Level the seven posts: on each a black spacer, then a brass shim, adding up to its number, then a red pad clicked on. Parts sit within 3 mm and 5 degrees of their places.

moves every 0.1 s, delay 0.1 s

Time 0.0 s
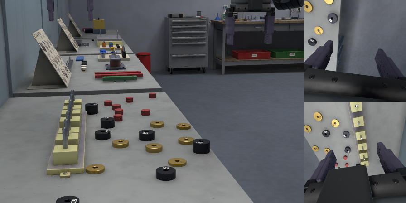C513 R443511558500600500401500486094e432391612 L562528546500600500599500513094e609494619

hold
L500500499499501500500
L498498495497503499500
L494495488492508497500
L489490480487515496500
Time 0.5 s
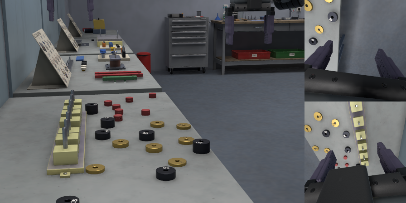C513 R443511558500600500401500486094e432391612 L561527544502600494600499507094e609494618

L484486474482521495500
L476482470478526493500
L466478470476532492500
L455475474474538491500
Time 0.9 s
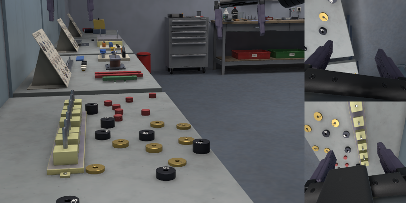C513 R443511558500600500401500486094e432391612 L550519531503593462594485470094e612491613

L446476481473543490500e511489483
L439481492473547489500e514487480
L437490504476551488500e513484478
L441503516480553486500e513480476
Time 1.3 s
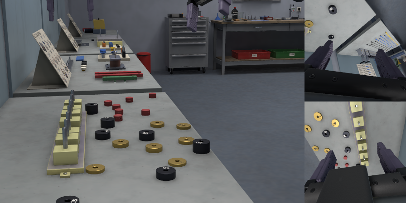C513 R443511558500600500401500486094e432391612 L524511527479572434551451429094e616484604

L454518523485552483500e513476475
L474533526490550480500e512472474
L497544525495547477500e513469473
L521549520501543475500e512466474
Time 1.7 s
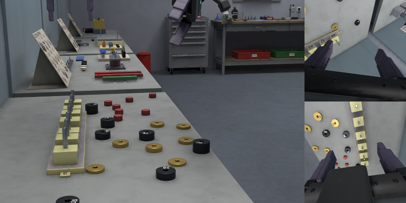C513 R443511558500600500401500486094e432391612 L512524538454572448476434429094e621472592

L544548514506536474500e511464477
L561541509509530474500e510463479
L572532504511523475500e509465482
L577522501513517476500e507469486
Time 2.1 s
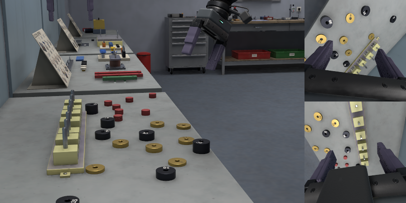C513 R443511558500600500401500486094e432391612 L536542542469592476425461447094e626457583

L575511499513512479500e505470488
L567502498512507482500e504474491
L557497498510504485500e502478493
L543495499508502489500e501483495
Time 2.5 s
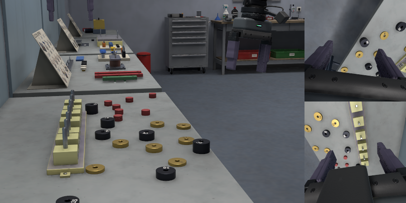C513 R443511558500600500401500486094e432391612 L566544542493600495412492454094e629446579

L529495499505500493500e500489496
L514497499502500496500
hold
L500500500
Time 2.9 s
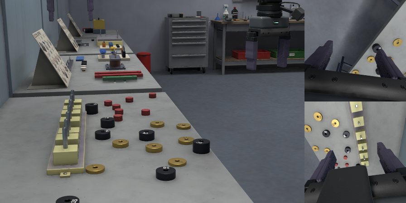C513 R443511558500600500401500486094e432391612 L573543541500600500411500454094e629443578

hold
hold
B500500499
B501500495
B501501490
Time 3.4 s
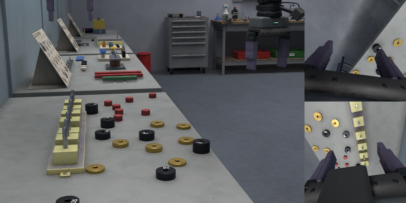C513 R442511559500600500401500487094e431391613 L573543541500600500411500454094e628443577

B502502484
B503502478
B504503472
B505503467
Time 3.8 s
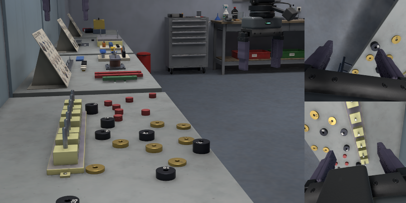C513 R437511566500600500400500493094e430391620 L566543540500600500408500460094e624443572

B505503462
B506504457
B507505452
B507505447
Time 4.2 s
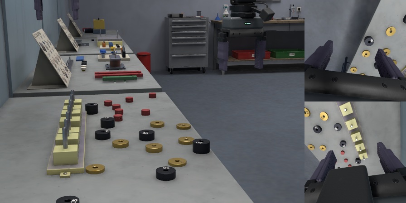C513 R427511581500600500400500506094e427391636 L552543538500600500404500472094e614443563

B508505443
B508505439
B509506435
B510506432
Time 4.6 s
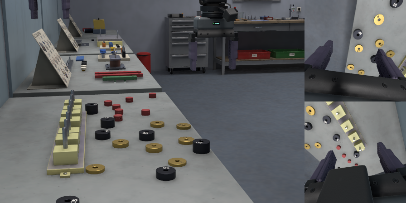C513 R417511604500600500403500525094e428391659 L532543539500600500400500491094e597443552

B510506429
B510507425
B511507422
B511507421
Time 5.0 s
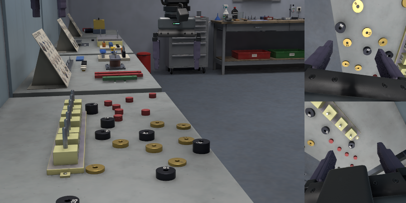C513 R411511635500600500411500546094e434391685 L508543545500600500401500514094e574443543

B512507419
B512507417
B512507417
B511507416
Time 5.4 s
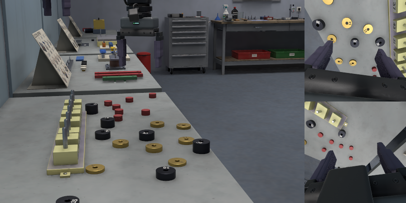C513 R412511669500600500426500567094e447391712 L484543558500600500408500538094e547443539

B512507416
B512507416
B512508417
B511508417
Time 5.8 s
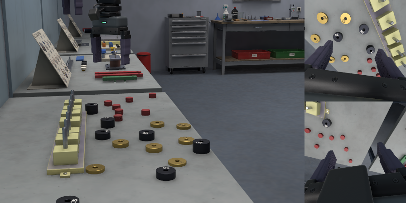C513 R423511703500600500446500584094e468391736 L463543577500600500421500561094e520443543

B511507419
B511506421
B511506423
B511507425
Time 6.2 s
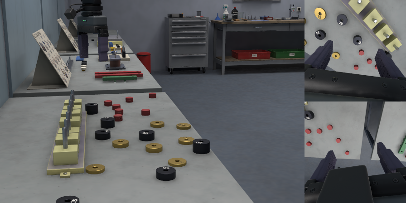C513 R441511732500600500468500595094e492391753 L449543600500600500438500578094e496443553

B510507428
B510506431
B509506434
B508506438
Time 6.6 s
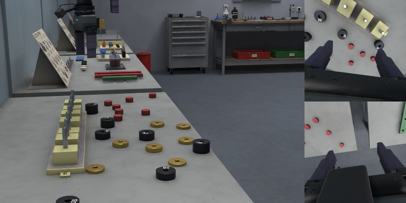C513 R462511752500600500489500599094e516391762 L441543622500600500456500590094e477443566

B508505443
B508504448
B507504452
B506504456
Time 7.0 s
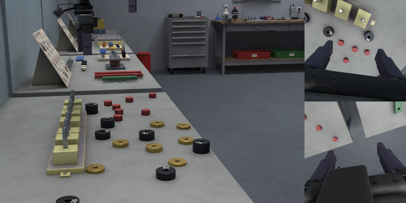C513 R480511765500600500505500600094e536391765 L439543640500600500472500596094e464443578

B505504461
B504503467
B504503473
B503502478
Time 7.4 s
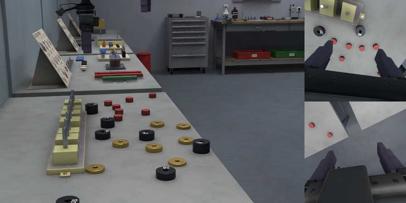C513 R493511771500600500516500599094e548391766 L439543651500600500482500598094e458443587

B502501483
B501501489
B501501495
hold
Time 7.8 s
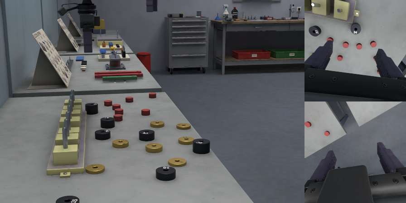C513 R498511773500600500519500598094e553391765 L439543655500600500485500599094e456443590

hold
hold
hold
hold
R500503500 L500503500
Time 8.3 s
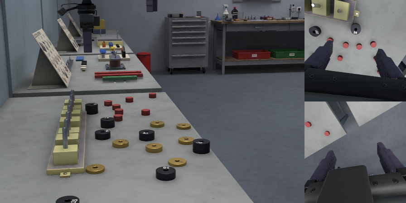C513 R498511773500600500519500598094e553391765 L439543655500600500485500599094e456443590

R500509500e500509500 L500509500e500509500
R500517500e501517500 L500516500e500517500
R501523500e500522500 L501523500e500522500
R500526500e499525501 L500527500e501524501
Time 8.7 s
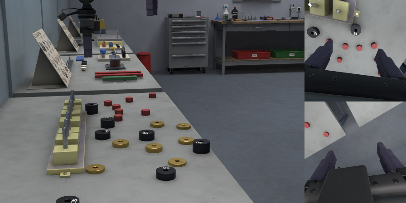C513 R498518773500600500519500598094e552397766 L439550655500600500485500599094e456449591

R500525500e499524501 L500525500e501524501
R500521500e500521500 L500520500e500521500
R499519500e500520500 L500519500e500520499
R499519500e500519500 L500520500e500519500
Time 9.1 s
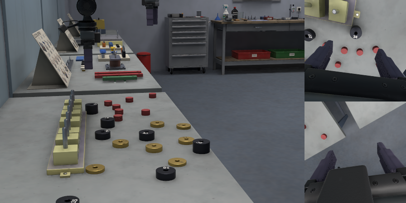C513 R498529773500600500519500598094e552407766 L439560655500600500485500599094e456459591

R500519500e500519500 L500519500e500519500
R500518500e501518500 L500518500e500519500
R500514500e502515499 L500514500e499516499
R500507500e502509498 L500507500e498510498
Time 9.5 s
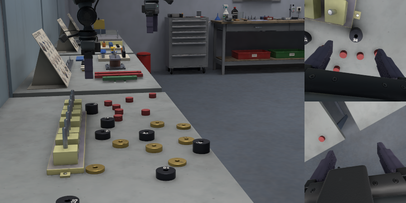C513 R498536773500600500519500598094e552415766 L439568655500600500485500599094e456467591

hold
hold
hold
hold
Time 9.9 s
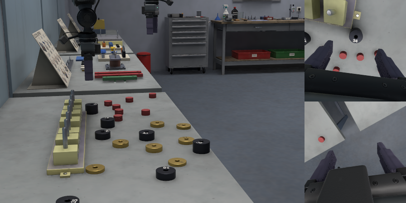C513 R498537773500600500519500598094e553416765 L439568655500600500485500599094e456468590

L501514500500497500500
L501527501500494500500
L503539502500493499500
L503543503500493500468
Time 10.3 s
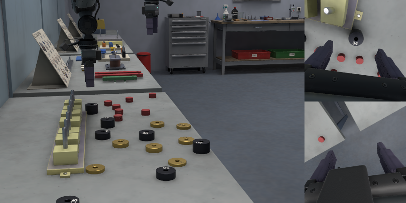C513 R498537773500600500519500598094e553416765 L439578655501600500478500598094e459475593

R500500500 L502536502500493501500
L501524502500493501500
L500512500
L500504500500498500500
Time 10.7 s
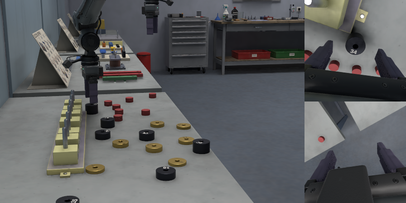C513 R498537773500600500519500598094e553416765 L440590656500600500470500595087e464482598

hold
hold
hold
hold
L500512500
